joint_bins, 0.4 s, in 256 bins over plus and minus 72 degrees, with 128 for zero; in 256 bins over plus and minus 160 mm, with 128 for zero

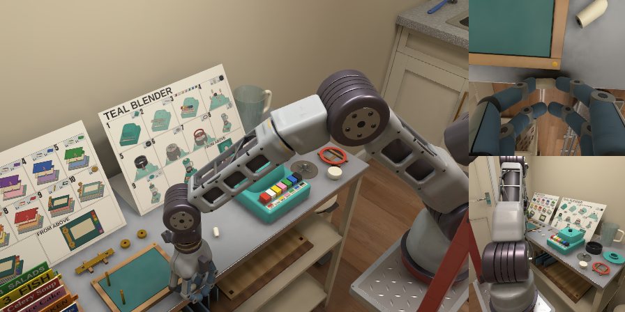R joints -55 42 89 7 53 137, 635 511 17, -12 -1 -99, 8 -100 0, 22, tips 19 -19 146, 18 19 146, -18 8 143, -18 -8 143. Torso joints 314. Base. Camera 139 881 924, 56 -54 -63, -68 -73 2

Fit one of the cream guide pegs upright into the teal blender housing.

129 126 128 128 130 128 16 128 125 129 128 133 130 128 132 130 128 124 130 128 128 128 128
